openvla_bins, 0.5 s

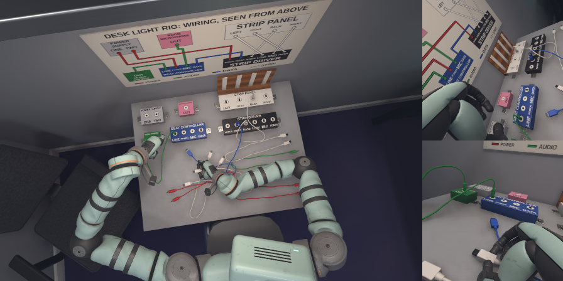R -56 132 1147, -58 26 77, -21 -96 17, 4, tips 16 26 90, 15 49 91, 6 37 57. L -181 27 906, 1 18 98, -45 88 -15, 11, tips 14 -23 91, 14 -57 91, 5 -36 62. Base. Camera 1150, -2 -17 -99

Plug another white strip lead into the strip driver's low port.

122 125 116 128 131 128 0 128 131 126 129 126 126 128 128 126 128 128 128 128 128 128 35 128 128 128 128 128 128 128 128 128 128 128 128
